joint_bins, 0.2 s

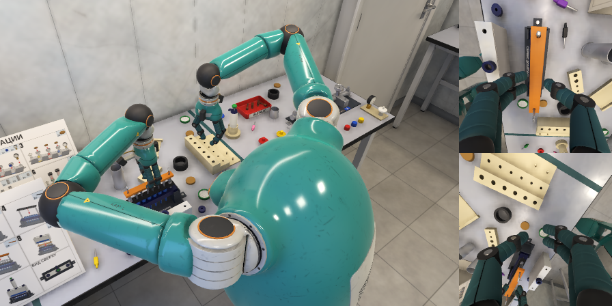R joints 103 75 -83 127 101 -80 -115, 367 -199 192, 1 0 -100, -99 -13 -1, 23, tips 0 -20 146, 12 20 146, -12 19 146. L joints 92 38 -69 101 -92 93 61, 427 32 151, 0 2 -100, 94 -35 0, 26, tips 0 22 145, 12 -21 146, -12 -21 146. Torso joints 474. Base. Camera -146 509 924, 38 -63 -67, -84 -55 4

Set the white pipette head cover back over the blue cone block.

128 128 128 128 128 128 128 47 128 128 128 128 128 128 128 128 128 134 134 134 136 137 135 132 67 128 129 128 128 127 128 128 127 128 128 128 128 128
